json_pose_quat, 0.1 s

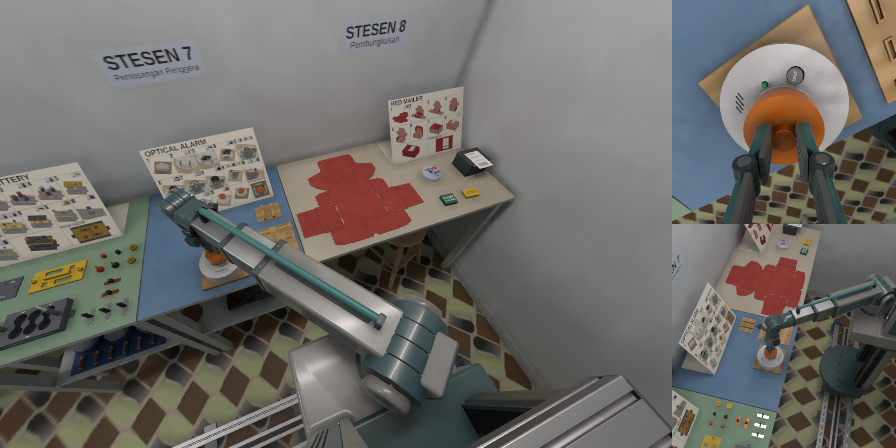R 561 390 112, 0 0 -100, -50 -86 0, 20. Base. Camera 24 144 830, 55 -21 -81, -35 -94 0
{"arm": {"position": [0.561, 0.390, 0.112], "rotation": [0.000, -0.965, 0.261, -0.002], "gripper": 0.020}, "base": [0.000, 0.000, 0.000]}

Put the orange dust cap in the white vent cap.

{"arm": {"position": [0.559, 0.391, 0.104], "rotation": [0.000, -0.965, 0.261, 0.000], "gripper": 0.009}}
